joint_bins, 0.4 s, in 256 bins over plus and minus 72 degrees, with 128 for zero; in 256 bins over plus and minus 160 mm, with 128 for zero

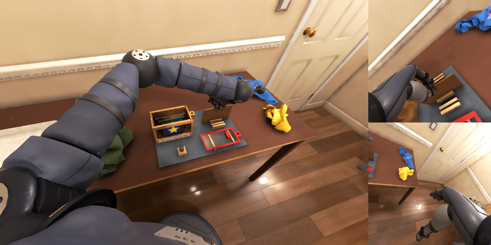R joints -42 87 89 107 92 -100 14, 386 -487 380, 0 0 -100, 100 0 0, 96, tips 15 -12 123, 21 106 124, 4 106 125, -13 107 122, -28 104 102. L joints 96 9 -109 80 59 -88 111, 630 43 110, 7 6 -100, -81 -57 -10, 0, tips 15 -39 124, 25 -53 126, 6 -54 125, -10 -40 65, -21 -39 59. Torso joints 630. Base. Head 21 49. Camera 123 27 558, 61 23 -76, 35 -93 0

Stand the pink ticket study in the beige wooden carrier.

128 128 128 128 128 128 128 255 128 128 128 128 128 128 128 128 128 128 128 128 128 128 128 137 129 131 130 136 124 123 0 128 126 128 127 129 128 127 130 128 128 128 126 128 128 126 127 128 128 128 128 128
